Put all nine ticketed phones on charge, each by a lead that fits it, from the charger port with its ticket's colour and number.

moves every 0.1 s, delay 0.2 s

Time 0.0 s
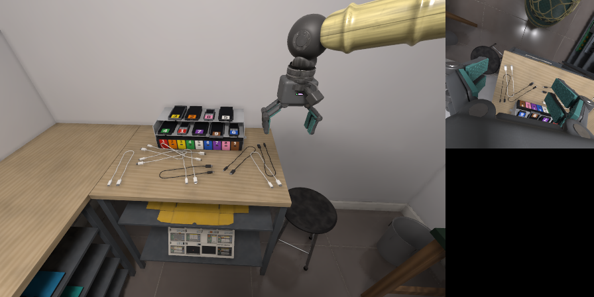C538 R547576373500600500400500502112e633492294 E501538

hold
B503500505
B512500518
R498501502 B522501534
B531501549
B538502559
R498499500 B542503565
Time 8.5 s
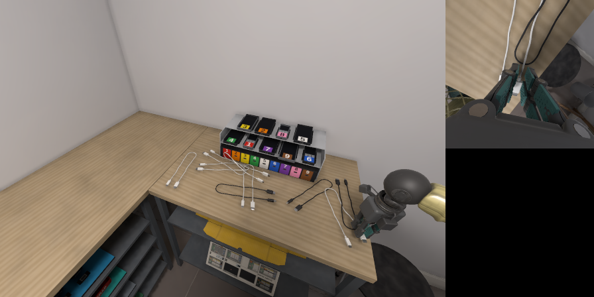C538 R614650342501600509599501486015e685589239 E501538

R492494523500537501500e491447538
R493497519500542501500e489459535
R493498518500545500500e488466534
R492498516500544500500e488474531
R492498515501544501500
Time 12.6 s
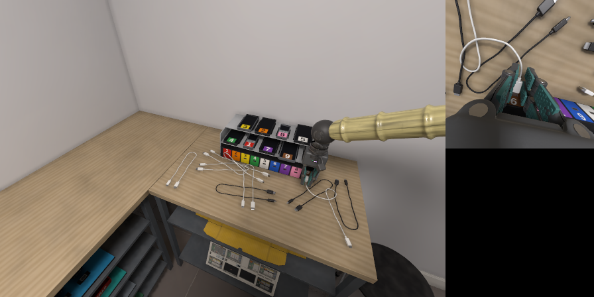C538 R591652397498600495409500541015e650534315 E501538

Re499500501
R501501502500500500500
hold
hold
R502501504
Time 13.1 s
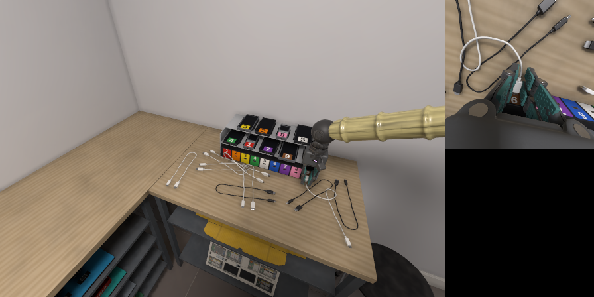C538 R591653398498600495409500541015e650535315 E501538

R503501506
R503501507
R503501507
hold
R502501505
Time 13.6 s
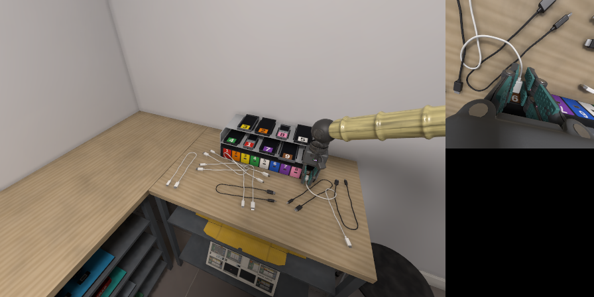C538 R591652399498600494409500541015e650535316 E501538

R501501502
R500501500
R500501499
hold
hold
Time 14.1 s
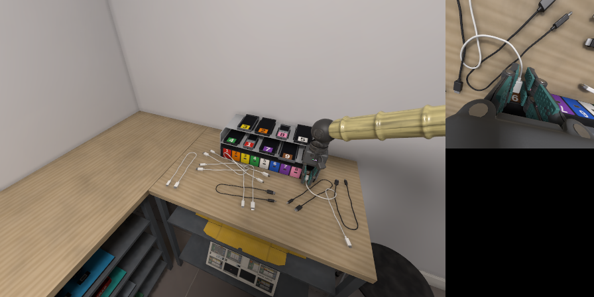C538 R591653399498600495409500541015e649534315 E501538

R499501499500500500510
R499501499500500500503
R497492498
R493478494
R479473494500508500500e495486497
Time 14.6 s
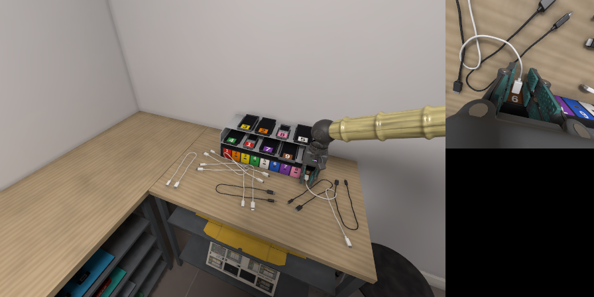C538 R591653398498600495409500541025e649534315 E501538

R460481499499522500500e481484512
R451491505499533500500e470481522
R453496508499540501500e467481522
R459498508500544501500e468482520
R463499508500544501500e467482518
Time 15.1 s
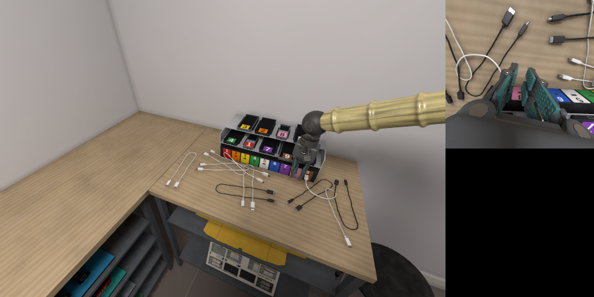C538 R574644398496600495430501571018e639524320 E501538

R464500509500544502500e465481517
R464500510500544502500e462480516
R465499509500545501500e458478515
R467500509500545501500e455478514
R467504509500541501500e453481514
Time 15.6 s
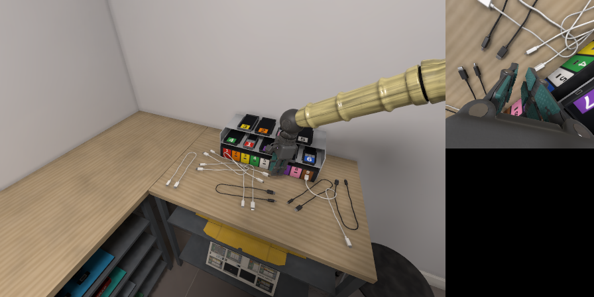C538 R556643403493600500498500600018e623515329 E501538

R467511508501535501500e451486516
R475517505501524500500e457492515
R488521502500511500500e467498512
R498519499e479501508
R501509499e492500503
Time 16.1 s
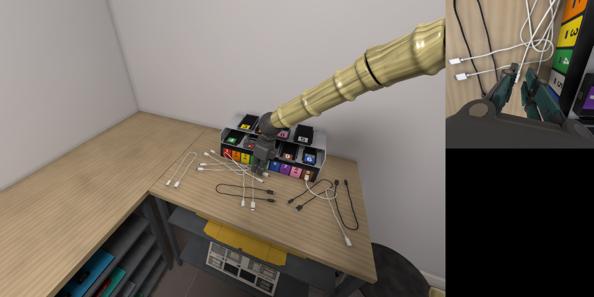C538 R539648407494600505562500579018e598507337 E501538

hold
hold
R500500500
R501502500
R503503500500499500500e497499500
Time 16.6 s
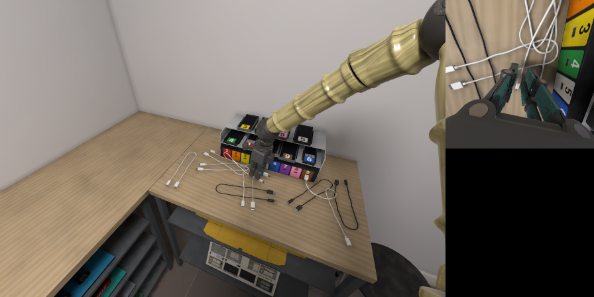C538 R539652407494600505564500577018e592507340 E501538

R503505499500498500500e495499501
R503508500e493500503
R502510500500499500500e491501504
R501510500e490501504
R500508500e490500503
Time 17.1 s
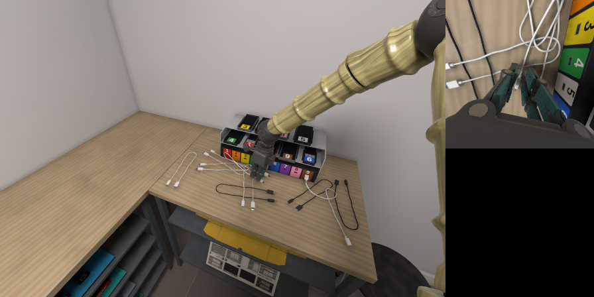C538 R540655407493600505562500578018e589508341 E501538

R499505500e490499502
Re492498501
R500501500
hold
hold
